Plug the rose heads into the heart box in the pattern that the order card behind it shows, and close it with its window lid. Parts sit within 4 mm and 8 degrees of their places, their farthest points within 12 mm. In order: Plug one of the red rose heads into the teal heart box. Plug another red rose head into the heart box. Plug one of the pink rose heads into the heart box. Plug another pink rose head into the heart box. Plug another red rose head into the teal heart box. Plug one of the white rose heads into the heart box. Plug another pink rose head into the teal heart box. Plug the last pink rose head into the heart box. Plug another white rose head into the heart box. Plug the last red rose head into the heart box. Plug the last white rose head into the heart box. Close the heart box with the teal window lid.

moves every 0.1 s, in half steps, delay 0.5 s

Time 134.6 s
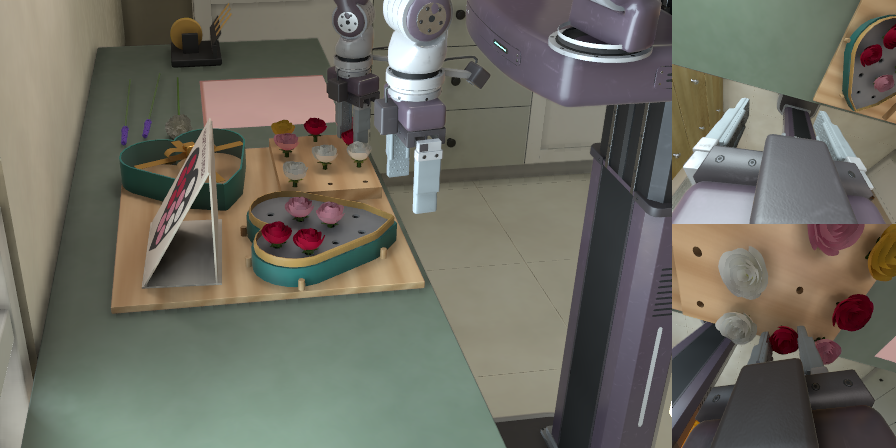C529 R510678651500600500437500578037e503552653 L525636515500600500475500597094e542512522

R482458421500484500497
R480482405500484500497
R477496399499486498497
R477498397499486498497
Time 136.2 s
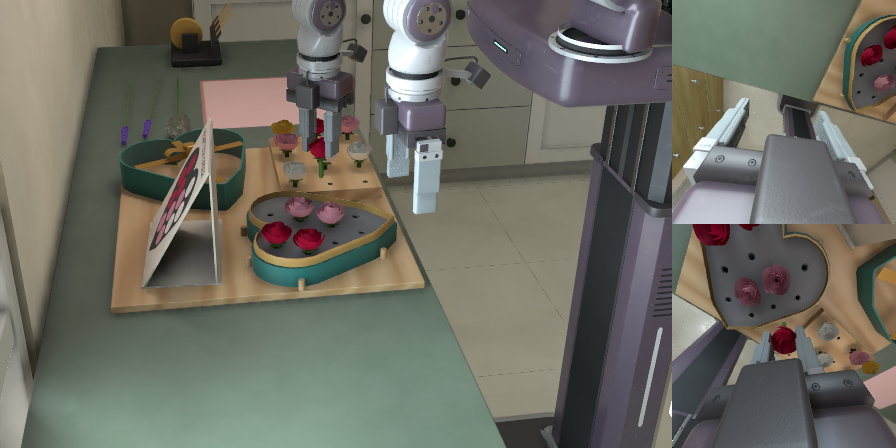C529 R495658590500600501414500550032e512533602 L525636514500600500475500597094e542512522

R497514482497490499497
R499510492498496501500
hold
R502502499
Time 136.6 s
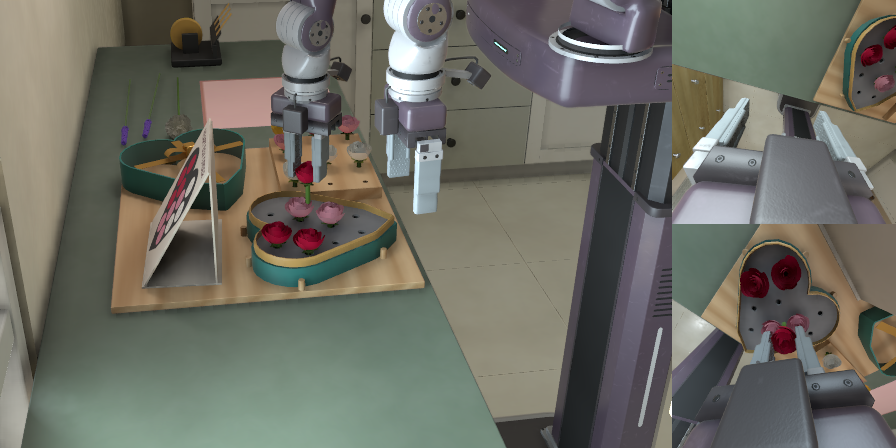C529 R490659570500600501409499541032e515539590 L525636514500600500475500597094e542512522

hold
hold
hold
hold
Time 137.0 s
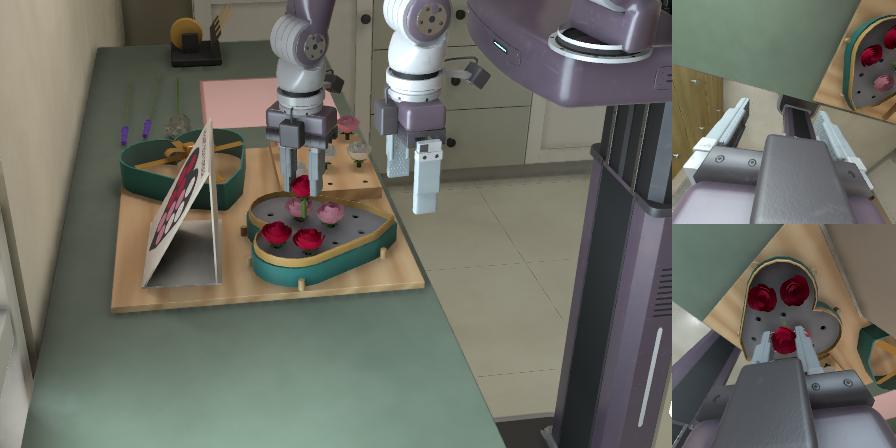C529 R489662566500600501407500536032e515543587 L525636514500600500475500597094e542512522

hold
R501496504
R502496506
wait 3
R503514501500500500495
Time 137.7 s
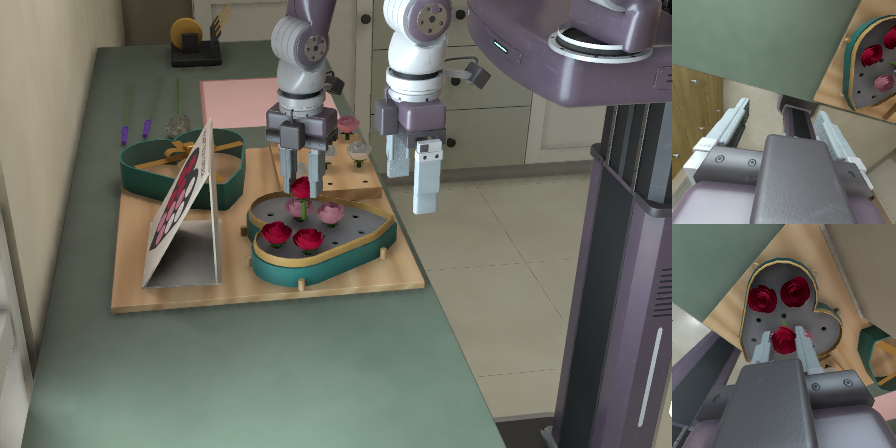C529 R489662566500600500407500536032e515543587 L525636514500600500475500597094e542512522

R502528499
R502532499
R501528502498500501504
R503526503
R501526504
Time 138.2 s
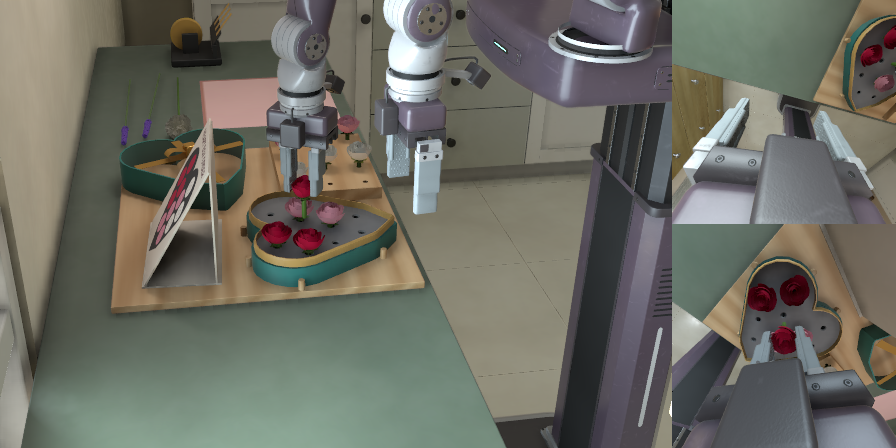C529 R489662566500600500407500536032e515543587 L525636514500600500475500597094e542512522

R503534503
R501538504
R501534504501500502504
R501522504
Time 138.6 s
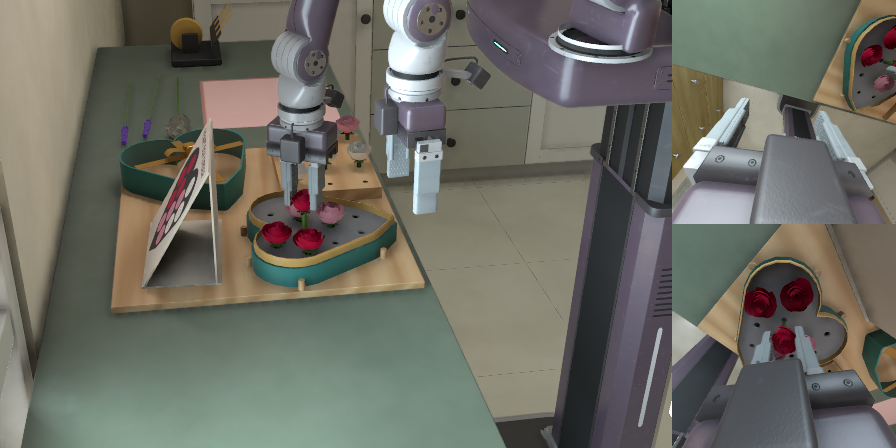C529 R490668566500600500407500536031e514549586 L525636514500600500475500597094e542512522

R501510504
R502506506500500500500
hold
hold
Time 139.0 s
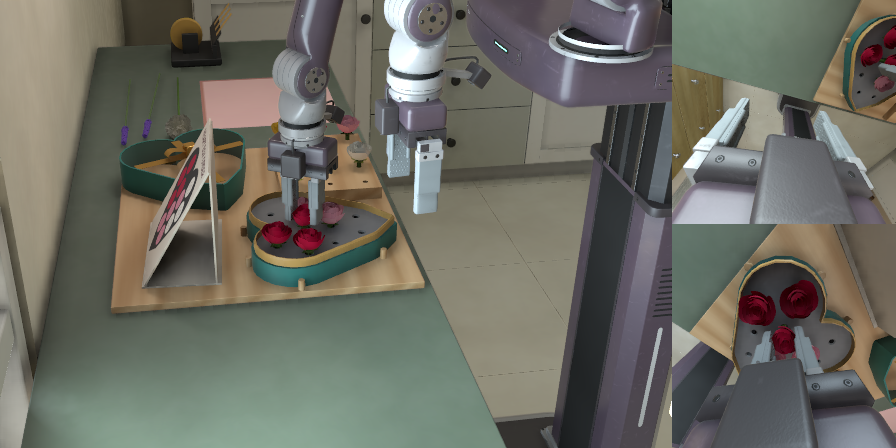C529 R489675566500600500407500536030e513555586 L525636514500600500474500597094e542512522

R503504503502500499513
R503502503
R503500501500500500500
R501490502
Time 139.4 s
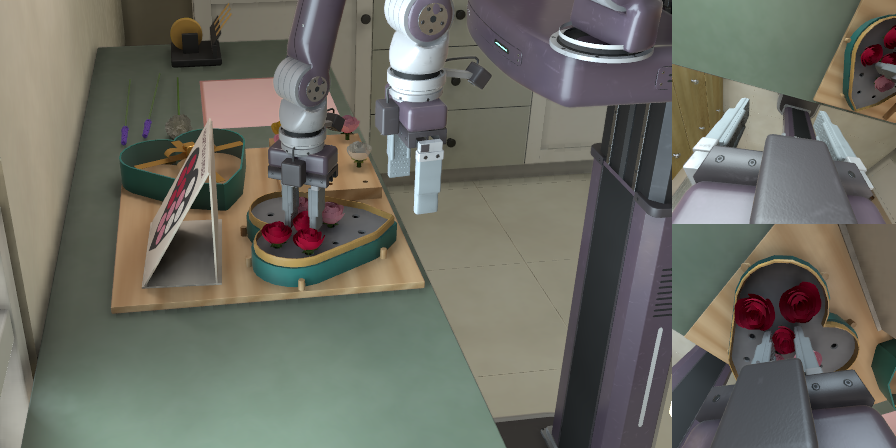C529 R489677566500600500407500536030e513557585 L525636514500600500474500597094e542512522

R503476503
R502460506
R498446518
R496442540500500500503
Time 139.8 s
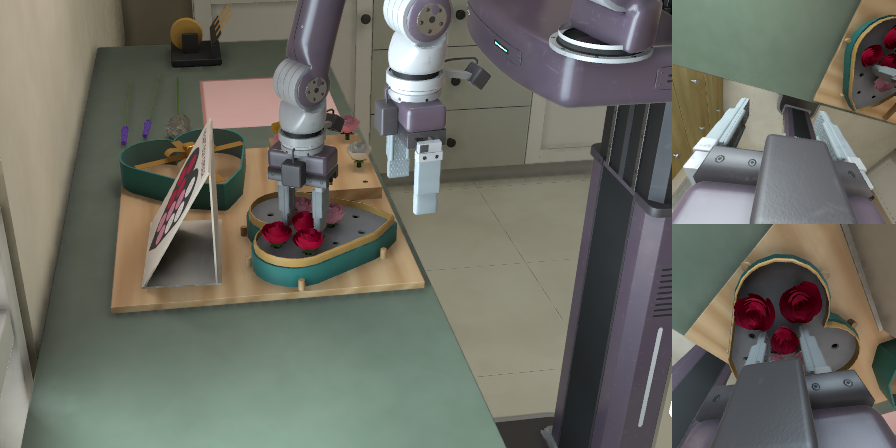C529 R490677566500600500407500536043e513557585 L525636514500600500475500597094e542512522

R492462568
R490486590
R488500601
R488504601500500500503
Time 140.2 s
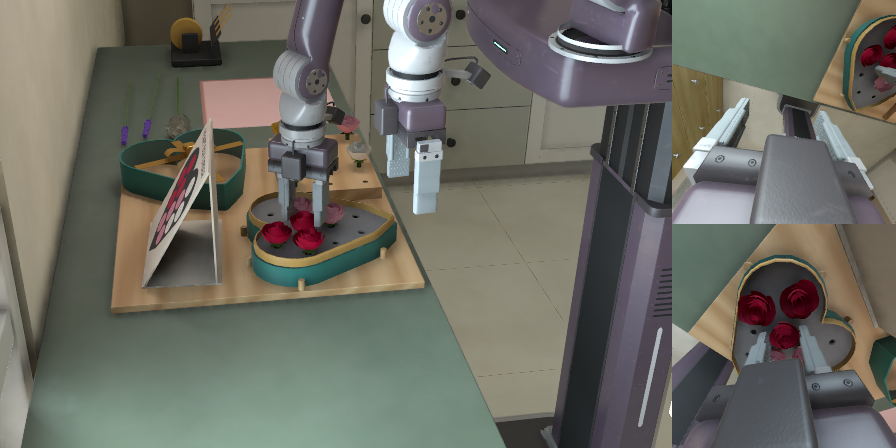C529 R490673566500600500407500536043e513553586 L525636514500600500475500597094e542512522

R491506602
R490504601
R490506599
R492510594
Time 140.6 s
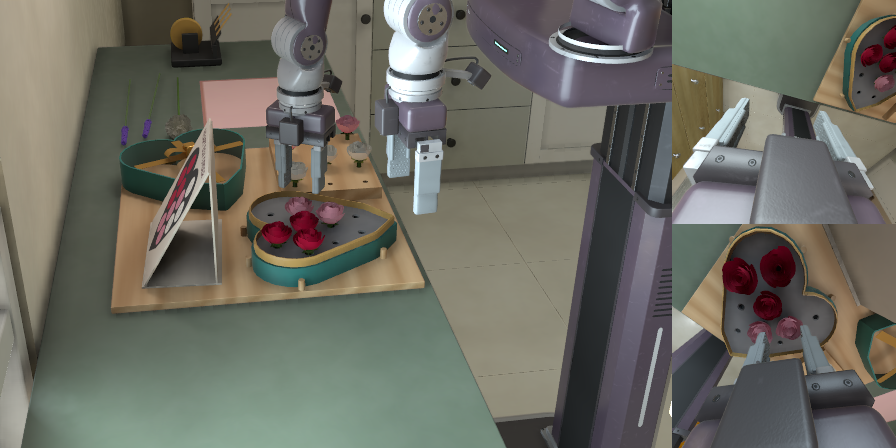C529 R488665579500600500407500536046e511544594 L525636514500600500475500597094e542512522

R494514571
R497516546
R498514522
R500508506
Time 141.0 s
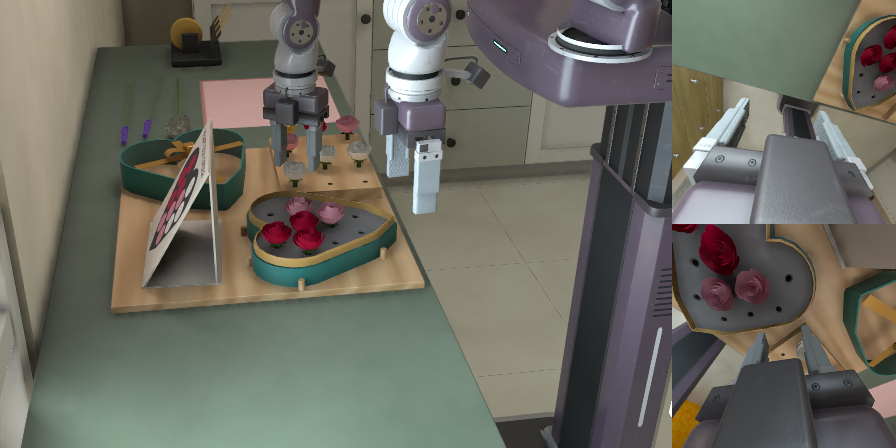C529 R486666600500600499407500536049e505542608 L525636514500600500474500597094e542512522

hold
hold
hold
hold
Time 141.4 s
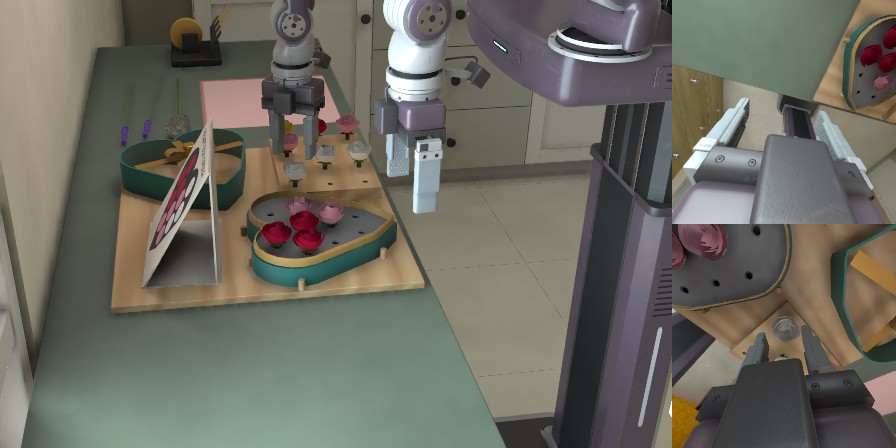C529 R484669615500600499407500536049e502544619 L525636515500600500474500597094e542512522

hold
hold
R502500499
hold
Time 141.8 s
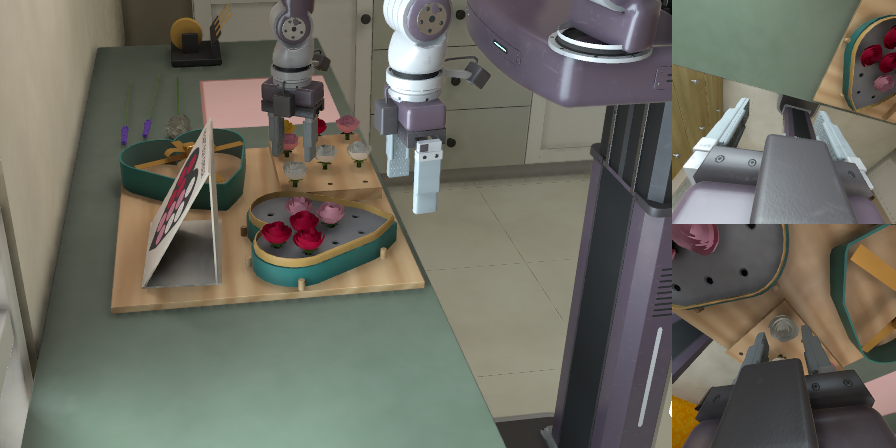C529 R484670616500600500407500536049e501546620 L525636514500600500475500597094e542512522

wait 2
R502508499
R501520497500500500497
R502530499
R503532501500500500497
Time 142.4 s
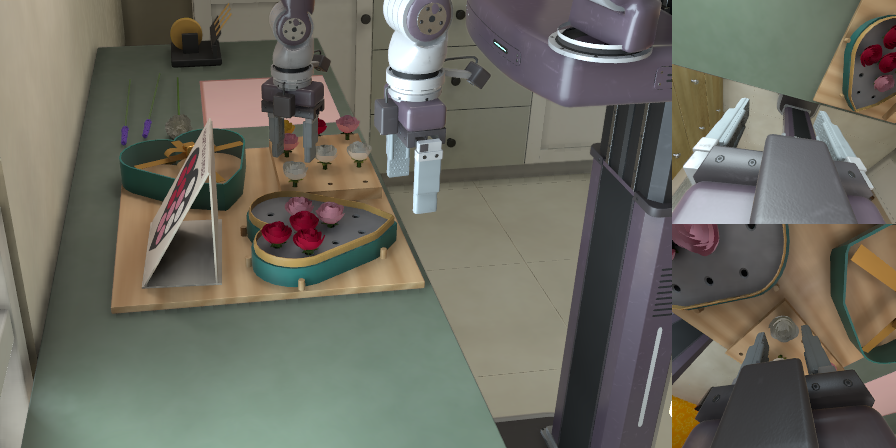C529 R484670616500600500407500536049e501546620 L525636514500600500475500597094e542512522

R503524501
R502514499501500502497
hold
R503504501500500500497
hold
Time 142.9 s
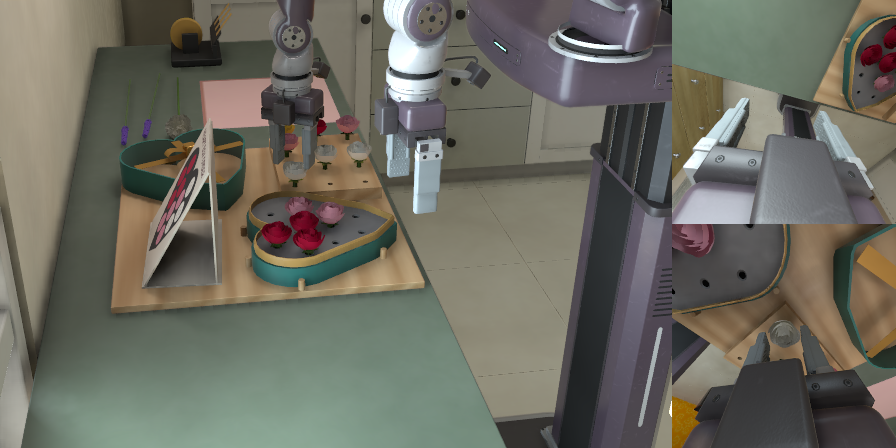C529 R484674615500600500407500536046e500550619 L525636514500600500475500597094e542512522

R503504501500500500497
R503502501500500500497
R503498501500500500497
R503484501500500500497
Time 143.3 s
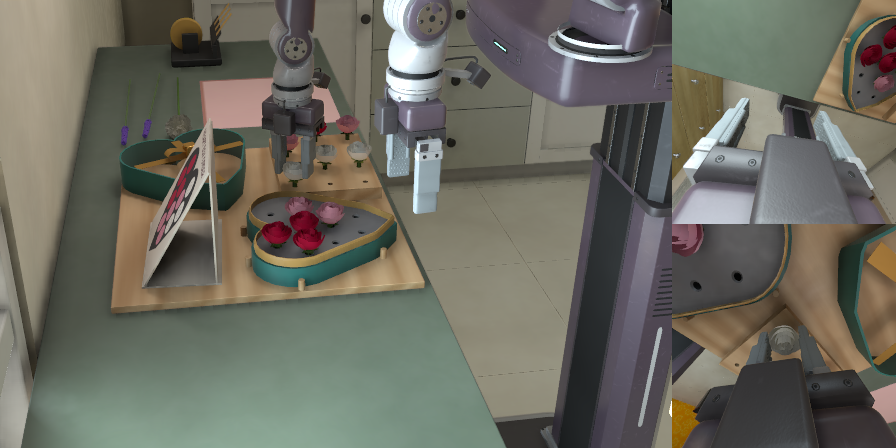C529 R484678615500600500407500536040e500553619 L525636514500600500475500597094e542512522

R501464502500500500497
R501440502500500500497
R503426497500500500497
R515424477500500500497
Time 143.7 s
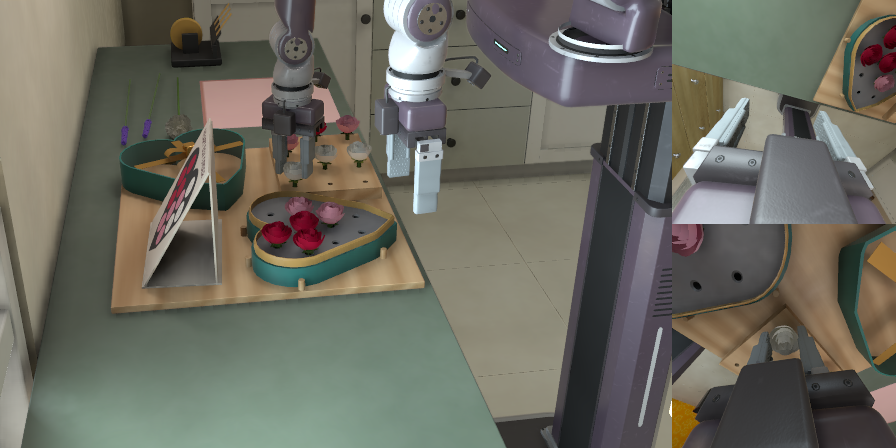C529 R484678615500600500407500536038e500553619 L525636514500600500475500597094e542512522

R525432454500500500497
R537456430499500498497
R544482416499500498497
R546498411500500500497
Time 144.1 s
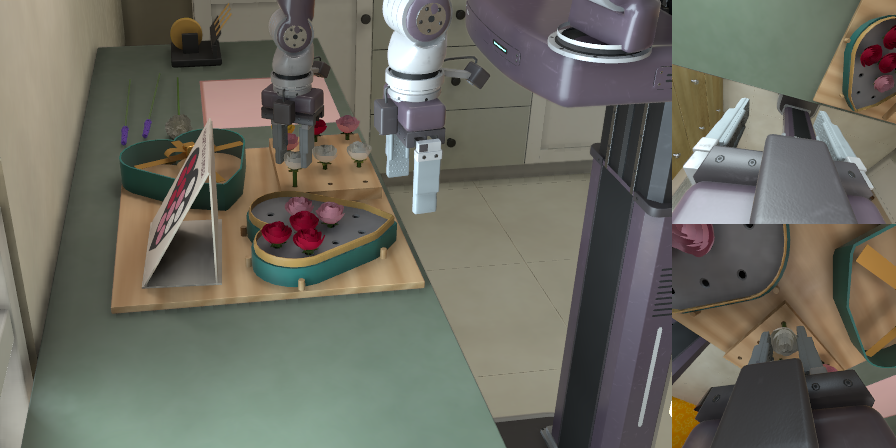C529 R484671616500600500407500536036e501546619 L525636514500600500475500597094e542512522

R543508418500500500497
R533514442499500498497
R521516466
R510514483497500499497
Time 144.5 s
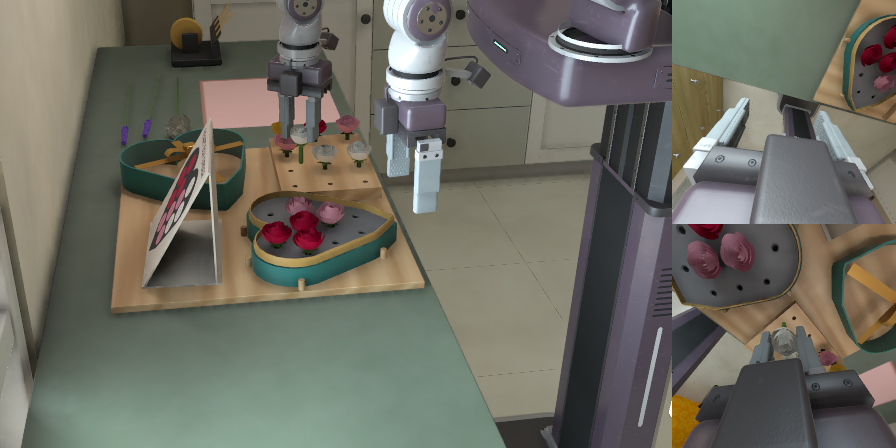C529 R488658607500600500407499536034e508534613 L525636514500600500474500597094e542512522

R506510493
R504506499500500500497
hold
hold
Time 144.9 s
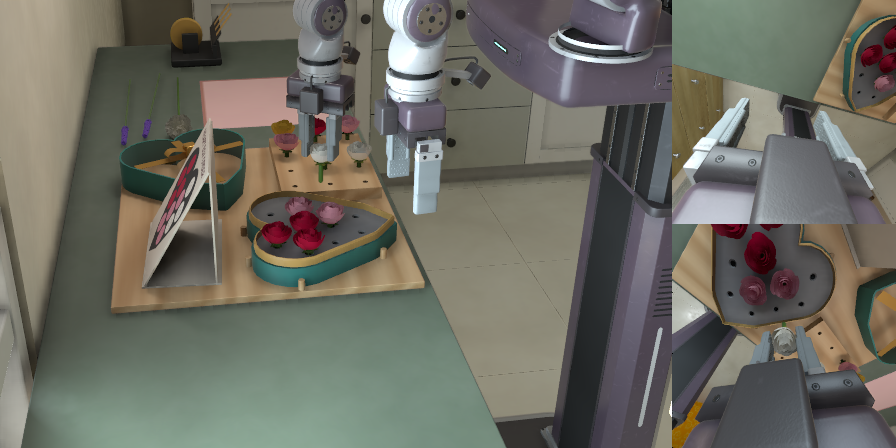C529 R496659590500600501407499536033e513535600 L525636514500600500475500597094e542512522

R503498501498498501497
hold
hold
R502514499500502500495
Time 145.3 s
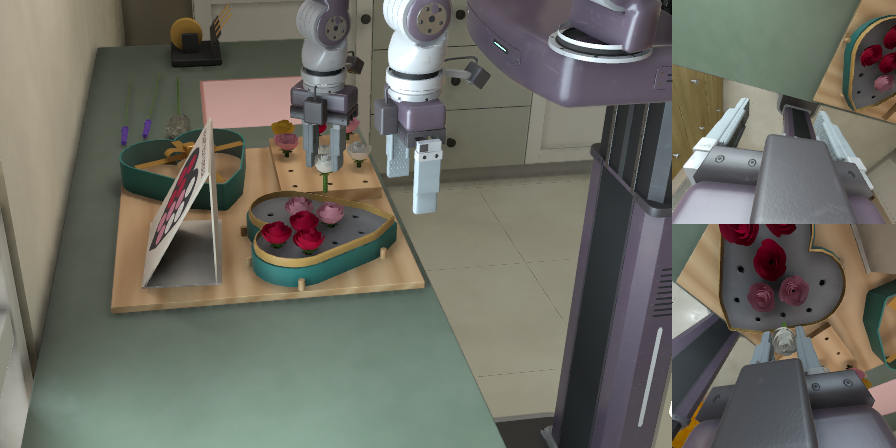C529 R497662588500600500407500536032e514537598 L525636514500600500475500597094e542512522

R503530497
R501534497500500500504
R502528499
R502524499
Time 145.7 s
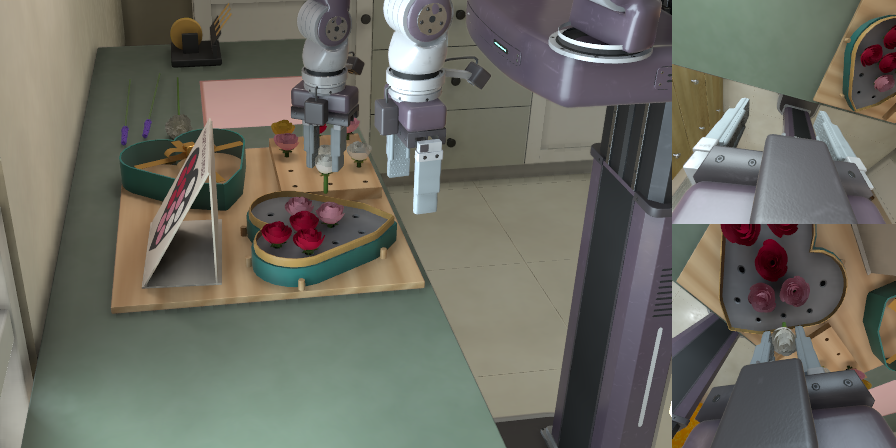C529 R498662587500600500406500535032e514537598 L525636514500600500475500597094e542512522

R503526501501500502504
R500532500
R502540499
R500534500
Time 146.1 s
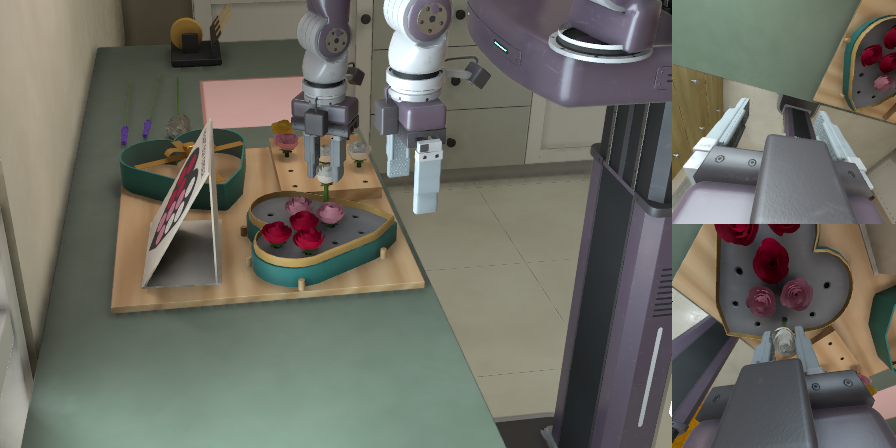C529 R498667587500600500407500536031e512542596 L525636514500600500475500597094e542512522

R500522500
hold
R503508501
hold
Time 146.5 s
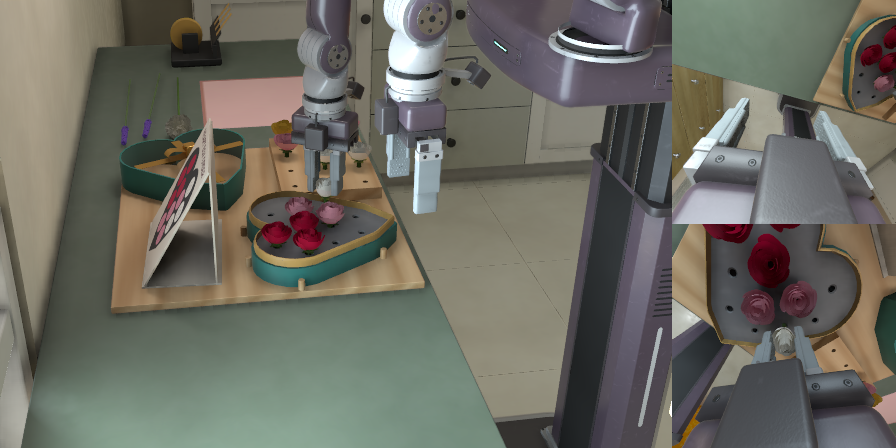C529 R498673587500600501407500536030e511548595 L525636514500600500475500597094e542512522

hold
R503506501497500499513
R503502501
R501498502
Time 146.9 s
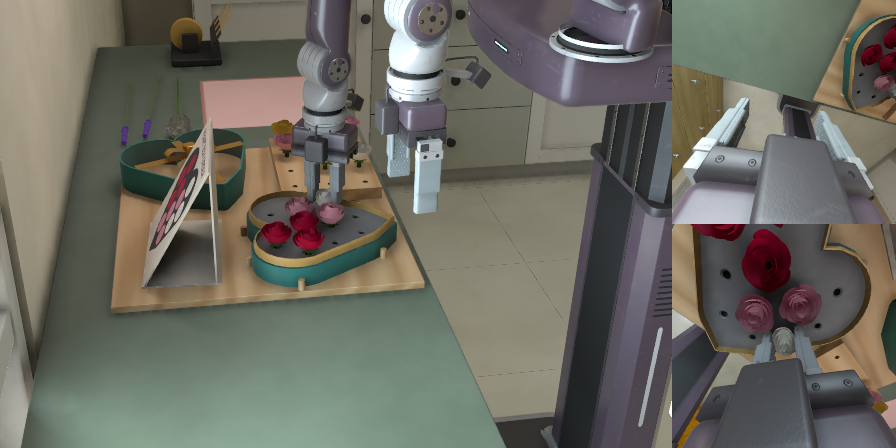C529 R497677587500600501407499536030e510552594 L525636514500600500475500597094e542512522

R500488500
R503476501
R501460504501502502500
R495446521500508500500
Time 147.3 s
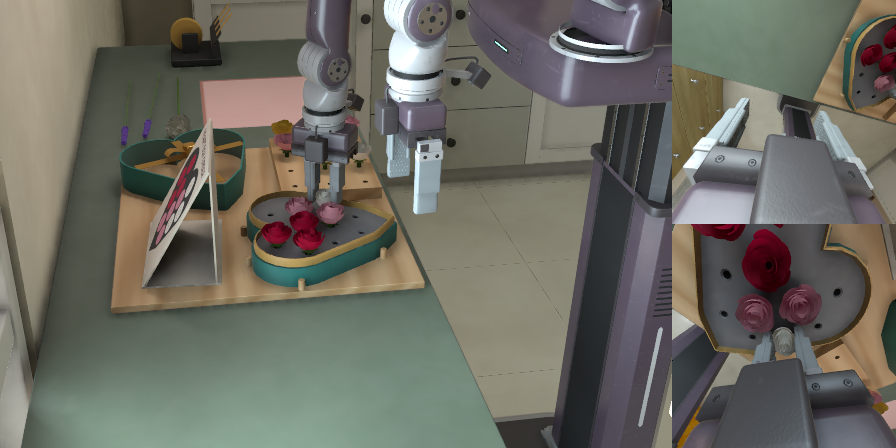C529 R497677587500600500407500536038e510552595 L525636514500600500475500597094e542512522

R488442541500516500503
R482462568500520500500
R474488588500520500500
R472502597500520500500
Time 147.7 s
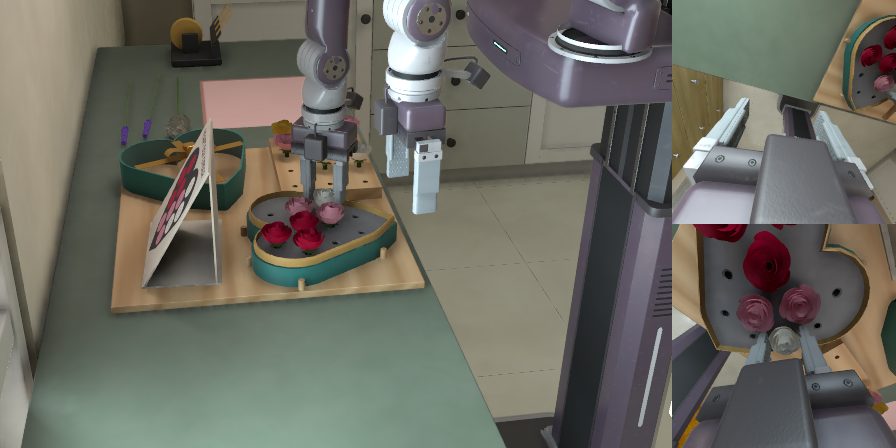C529 R497675586500600500407500536042e510550595 L525636514500600500474500597094e542512522

R471504600502520499500
R473504601502520499500
R472504599500520500503
R472504599500522500500
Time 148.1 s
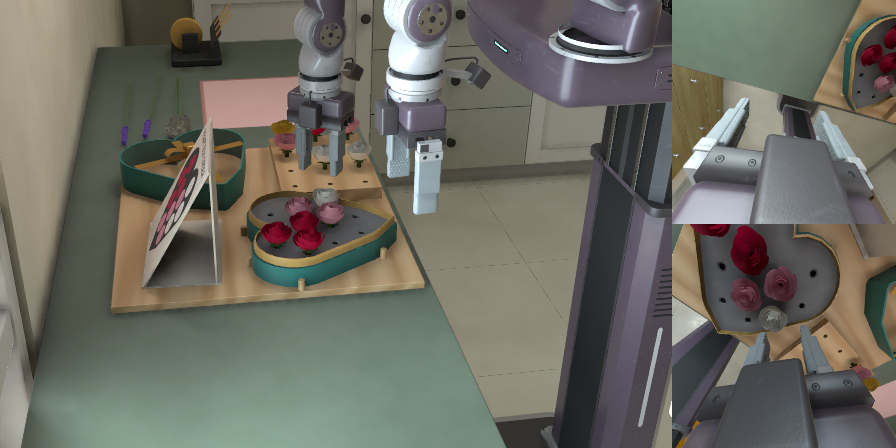C529 R495665594500600500411500545045e510540602 L525636514500600500475500597094e542512522

R472504599503522501503
R472506599503520501500
R472508593501520502500
R480514570500520500500
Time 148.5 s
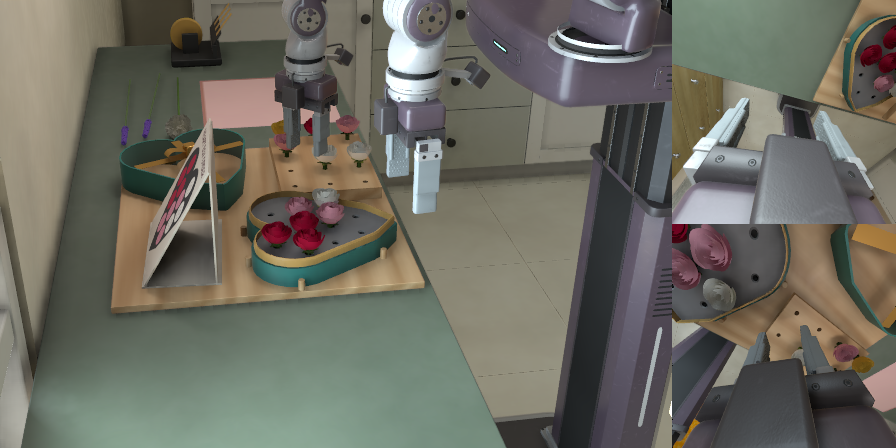C529 R489666615500600500418500557045e504540619 L525636514500600500474500597094e542512522

R490516545502520499500
R495514521
hold
R500502500
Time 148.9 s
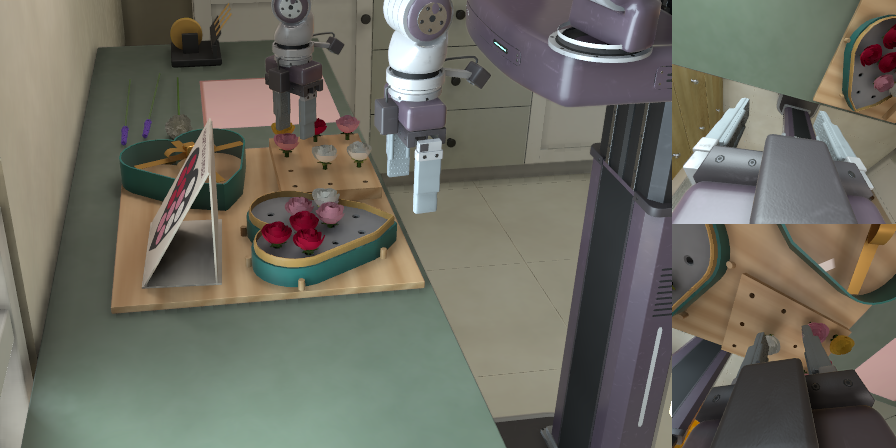C529 R483667636500600500428500569050e501542636 L525636514500600500474500597094e542512522

hold
hold
hold
R501510502
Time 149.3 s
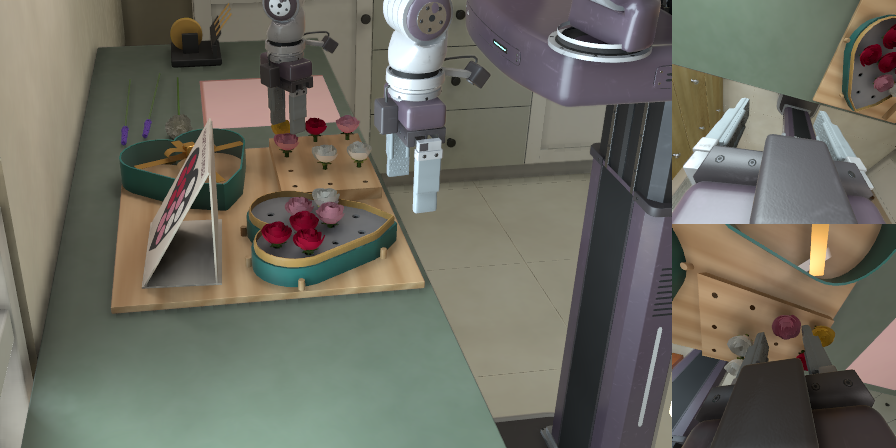C529 R480670646501600500437501578050e500546644 L525635515500600500475500597094e542512522

R498522505501500502497
R497530503
R501532502500500500497
R502524499
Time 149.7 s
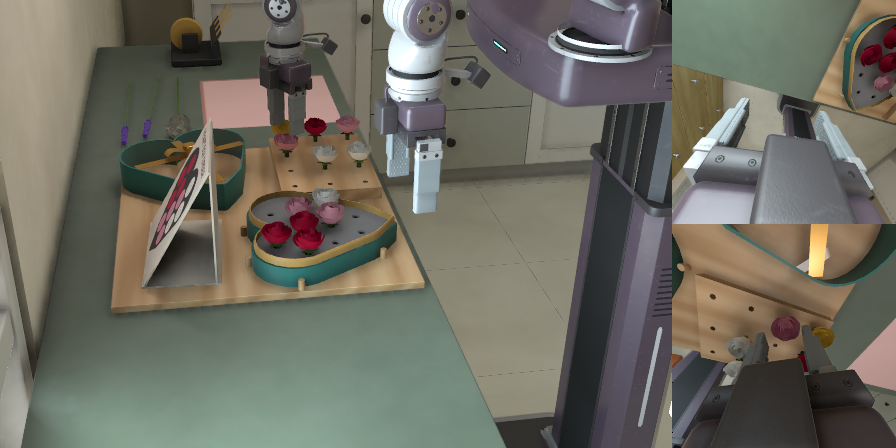C529 R480670647500600500437500578050e500547644 L525636515500600500475500597094e542512522

R502512499498502501497
R502504499
R503502501501500502497
hold
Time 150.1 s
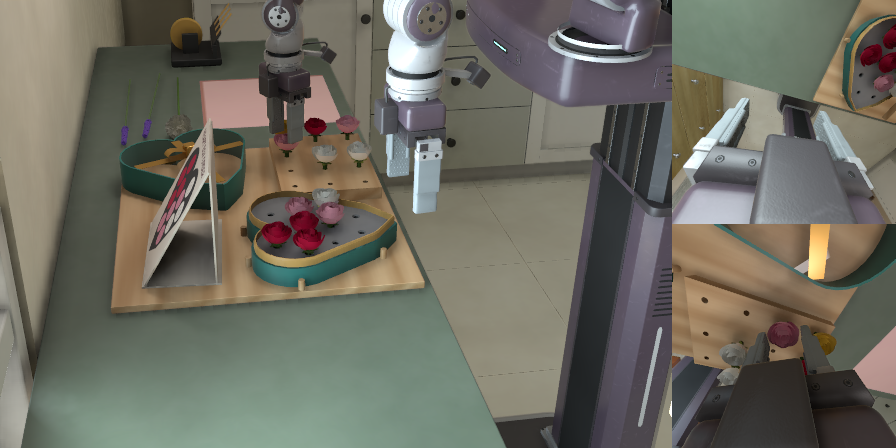C529 R479675647500600500437500578044e499551644 L525636515500600500475500597094e542512522

R502502499500500500497
R500500500
R500496500500500500497
R503480501500500500497
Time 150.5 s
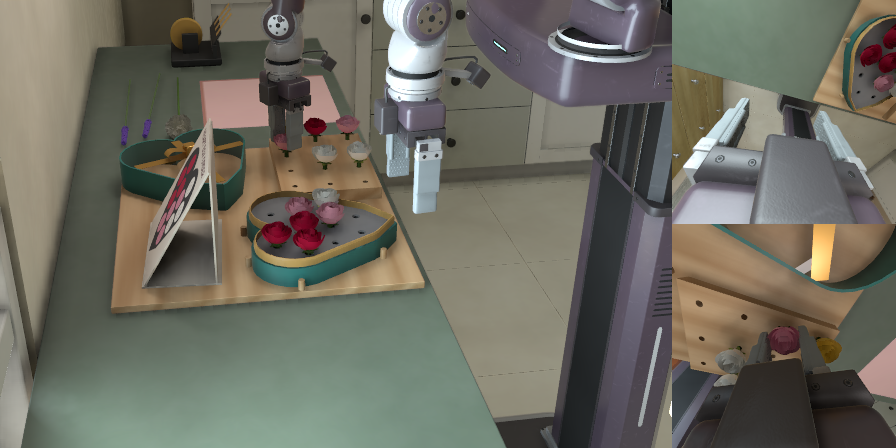C529 R479678647500600500437500578040e498554645 L525636515500600500475500597094e542512522

R503458501500500500497
R502432499500506500497
R504418494500514500497
R517422467500518500497
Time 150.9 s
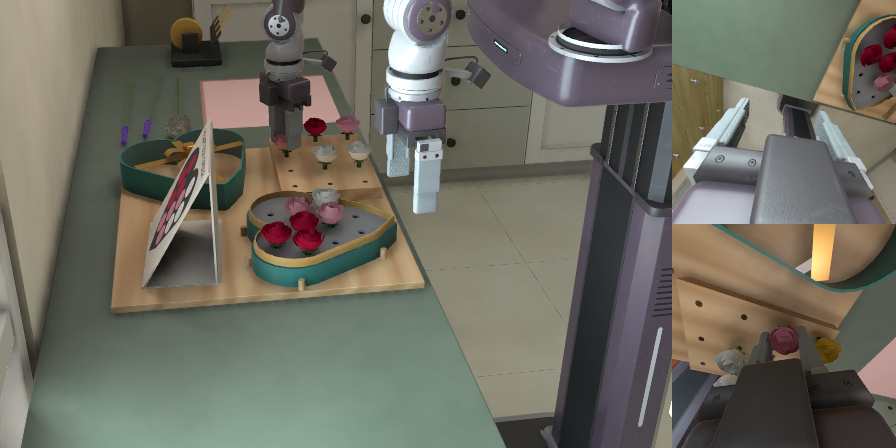C529 R479678647500600500437500578037e498554644 L525636514500600500475500597094e542512522

R533438437500518500497
R543464414500518500497
R549486405499518498497
R551498400499518498497
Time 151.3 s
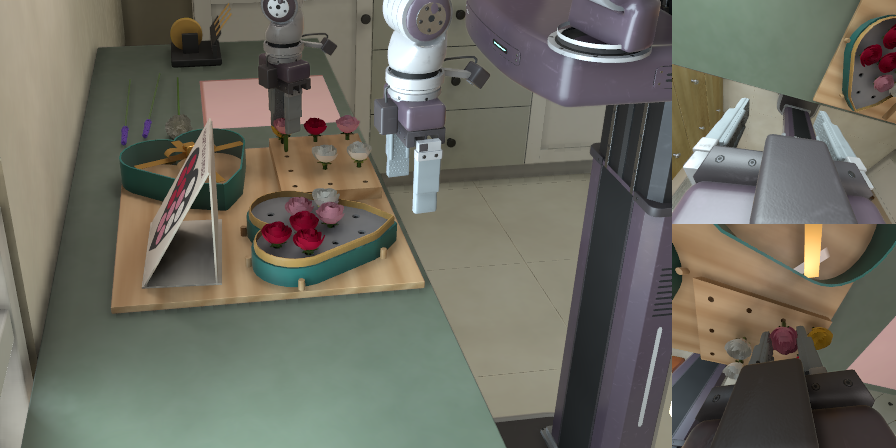C529 R479668647500600500440500580035e500547644 L525636515500600500474500597094e542512522

R551498400500518500497
R554500401500518500500
R553498400499518498497
R555500399499518498500
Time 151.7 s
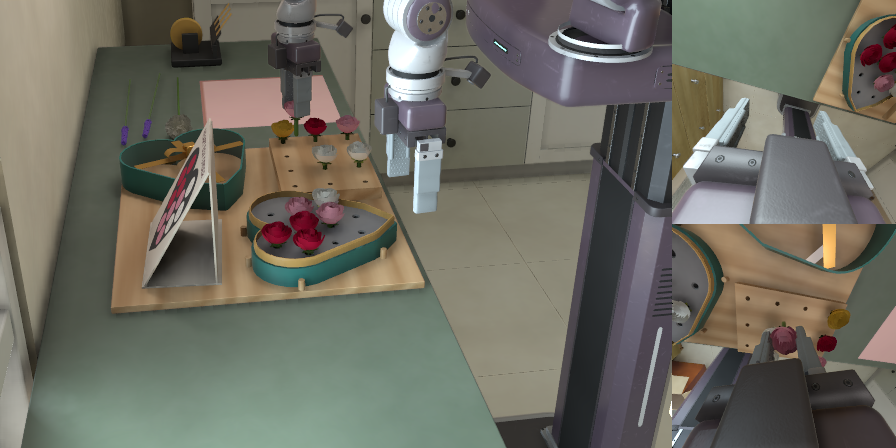C529 R486657633499600500451499587034e505534635 L525636514500600500474500597094e542512522

R553500400500518500497
R552504402500518500500
R548508410500516500500
R538514433498516501497
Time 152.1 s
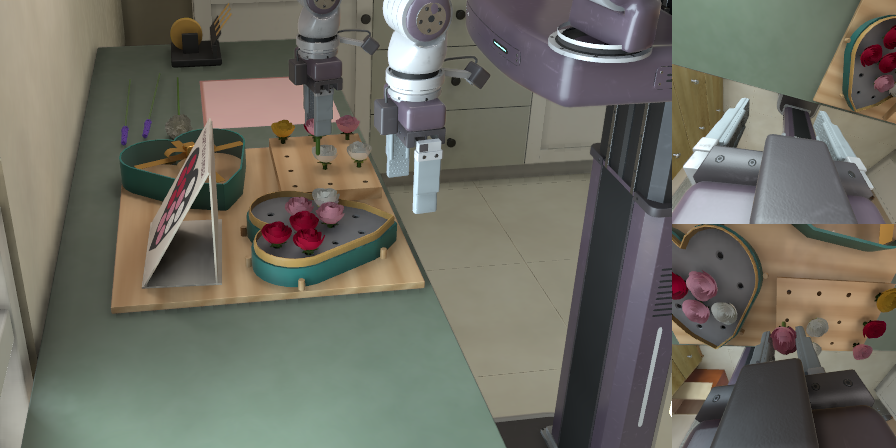C529 R495657612499600501463499593033e509532618 L525636514500600500474500597094e542512522

R525516460498516501500
R514514481
R508512493499504498500
hold
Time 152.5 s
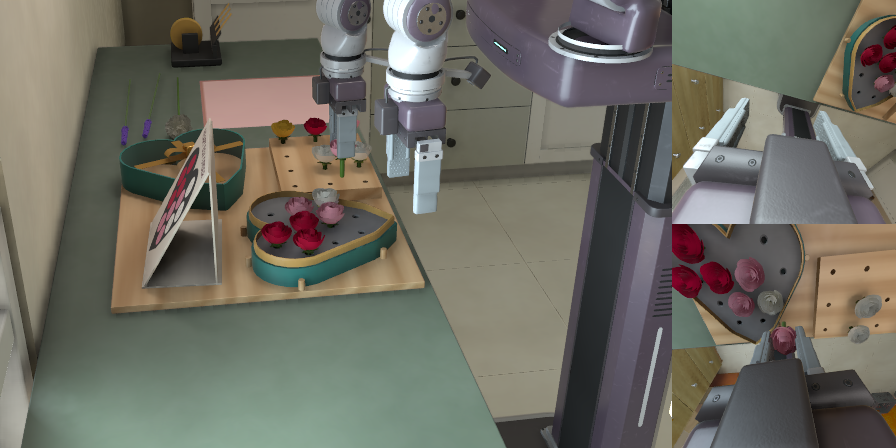C529 R506658591500600501475499597032e516532600 L525636514500600500474500597094e542512522

R502502499498502501500
hold
hold
hold
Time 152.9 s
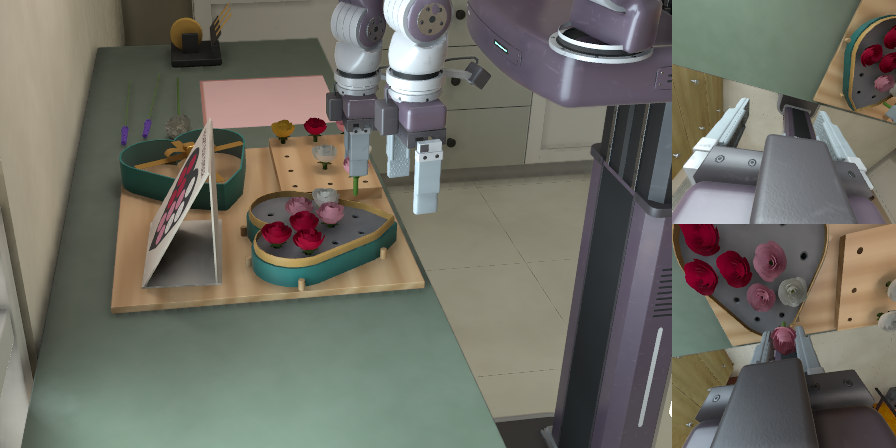C529 R510661583500600501484499599032e520535592 L525636514500600500475500597094e542512522

R503516501500498500495
R502532499
R502536499500500500500
R500530500500500500504
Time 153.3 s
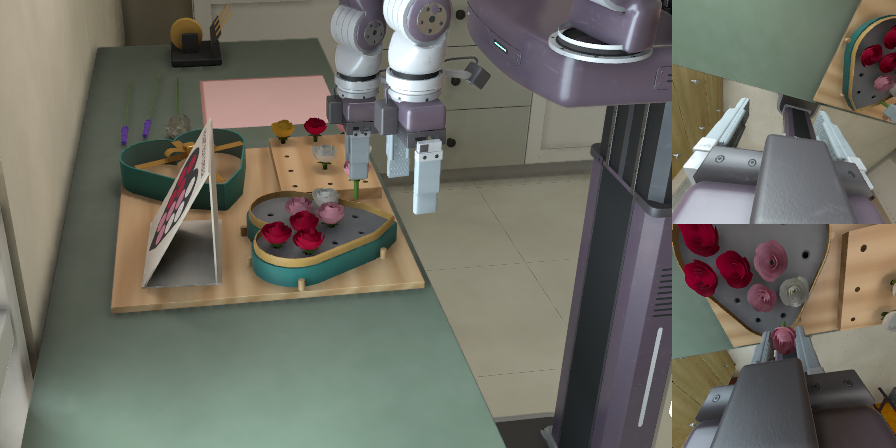C529 R510662583500600500485500599032e520536591 L525636514500600500475500597094e542512522

R501526502
R501524502
R501532502501500502504e500534500 Le498500501
R501538502
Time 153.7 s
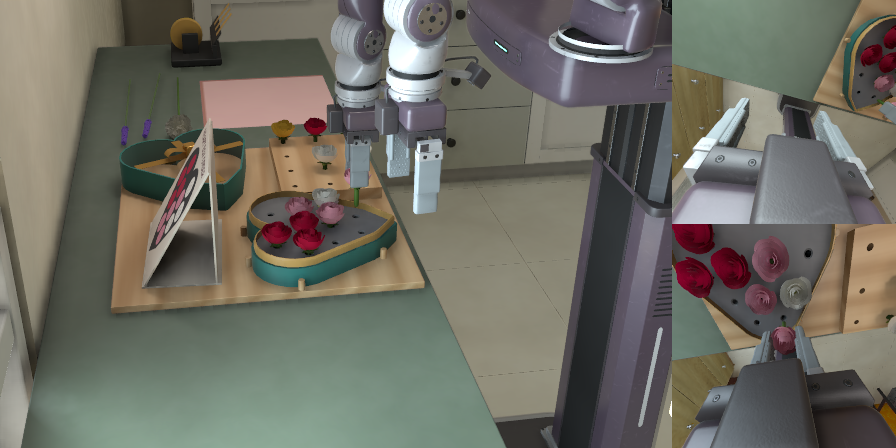C529 R510666582500600500484500599031e519539590 L525636514500600500474500597094e542512522

R501532502
R500520500
R500510500
R501508502498500501500e494508496 Le500498500
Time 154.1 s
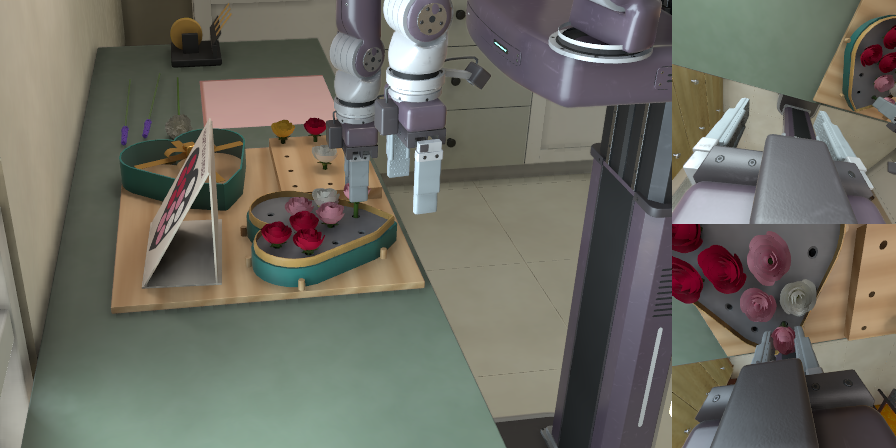C529 R510672582501600501484500599030e517545589 L525636514500600500475500597094e542512522

hold
hold
hold
R501506502500500500513
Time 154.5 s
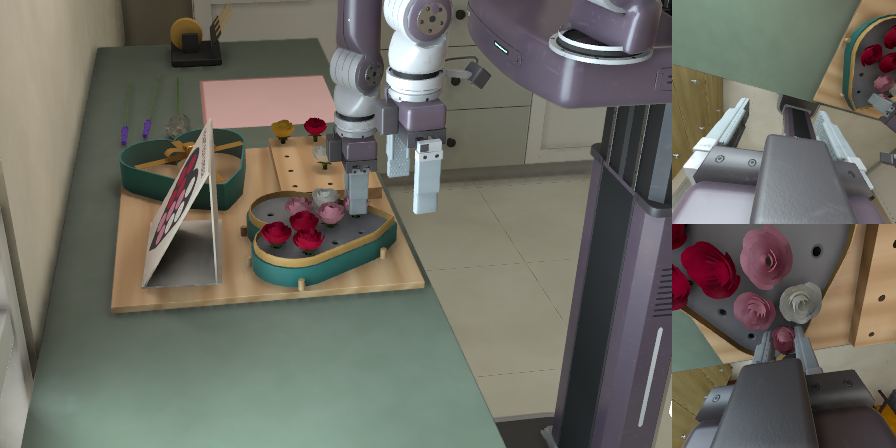C529 R510677582500600501484499599030e518551589 L525636514500600500475500597094e542512522

R503502501
R503500503
R501490502
R501474502
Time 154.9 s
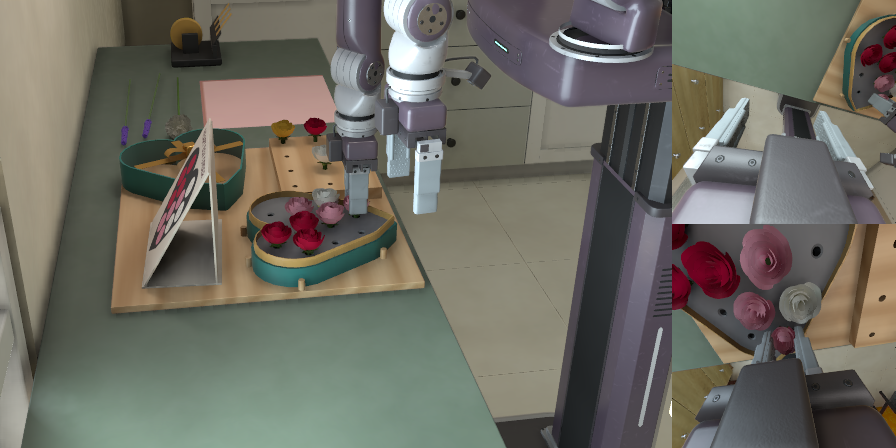C529 R510677582500600500484500599030e517551589 L525636514500600500475500597094e542512522

R502460506
R503446523500506500500
R500442543500514500500
R498462572500516500500
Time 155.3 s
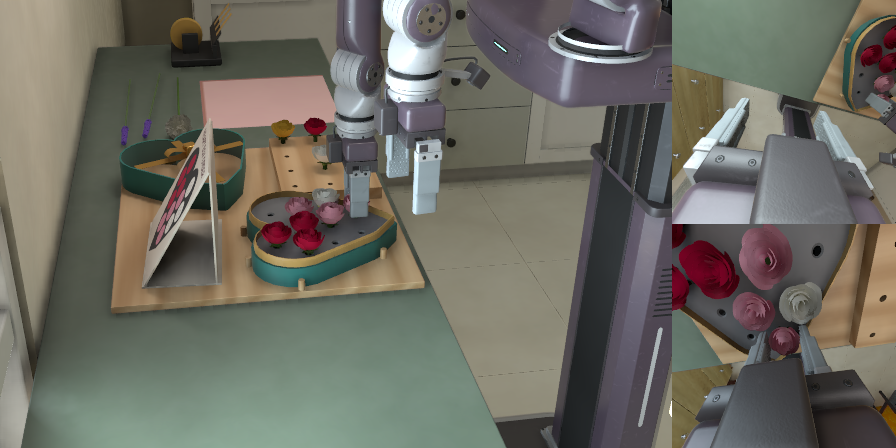C529 R510677583500600501484500599043e518551589 L524636514500600500475500597094e542512522

R499486595500516500503e467484563 Le502500499
R498498604500516500500
R496502605502516499500
R499504606502516499500
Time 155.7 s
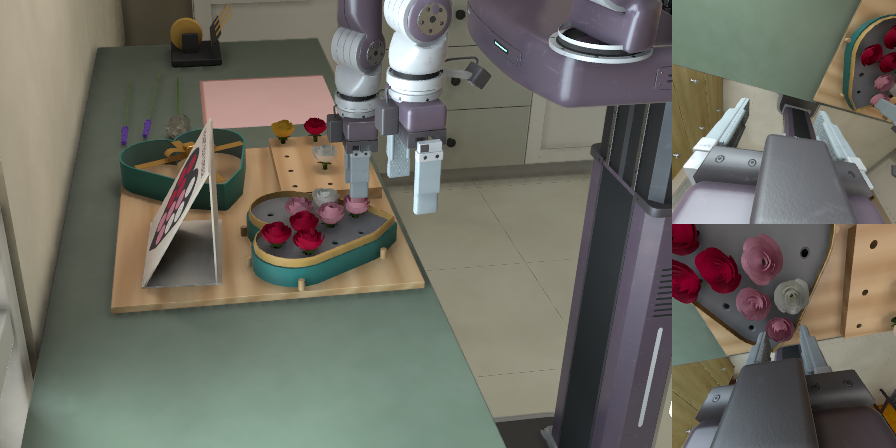C529 R510668585500600500487500599043e518544591 L525636514500600500475500597094e542511522

R500502603503516501500
R500502603501516502500
R500504603500516500503
R498504604502516499500
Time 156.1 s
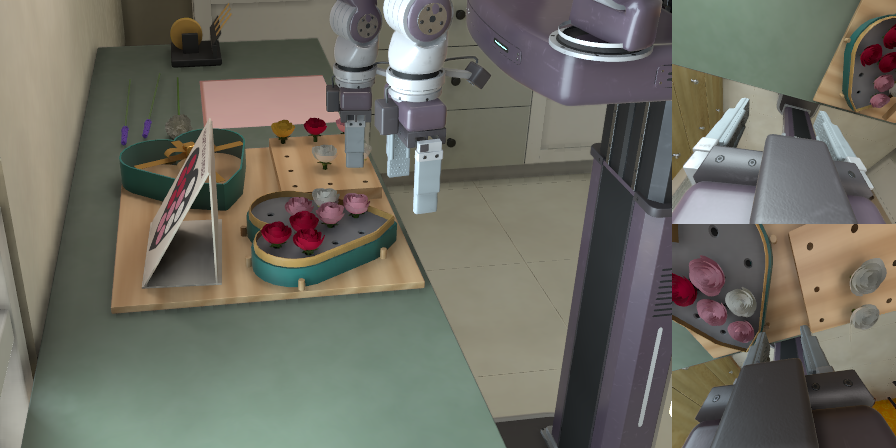C529 R509665604500600499499501600046e513538604 L525636514500600500474500597094e542512522

R498502604503516501500
R497502602503516501500
R497504602502516499500
R497504602502516499500
